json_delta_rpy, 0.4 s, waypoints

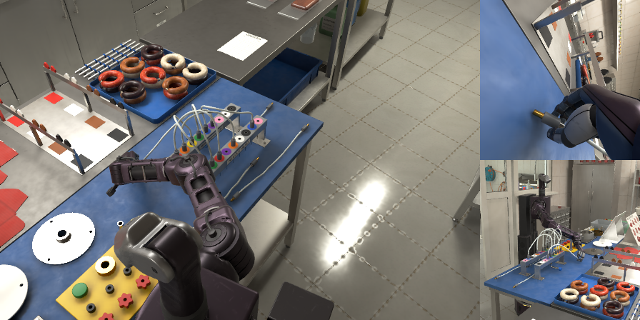R 582 -489 29, -13 -48 -87, 88 -47 13, 10, tips 12 26 105, 20 51 106, 5 45 106, -8 34 55, -18 33 50. Base. Camera -136 200 1077, 30 -62 -73, -90 -44 0

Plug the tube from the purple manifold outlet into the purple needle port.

{"arm": {"rotation": {"roll": 0.3, "pitch": -0.1, "yaw": -0.1}, "grip": 0.00, "thumb": {"thumb_x": 1.2, "thumb_y": 14.9, "thumb_z": -4.5}, "index": {"index_x": -1.0, "index_y": -9.5, "index_z": -2.5}, "middle": {"middle_x": 0.0, "middle_y": -3.6, "middle_z": -3.0}, "ring": {"ring_x": 0.0, "ring_y": 0.0, "ring_z": -2.0}, "little": {"little_x": 1.3, "little_y": 0.0, "little_z": -2.4}}, "base": {"forward": 0.0, "left": 0.1, "turn_left": 0.0}}
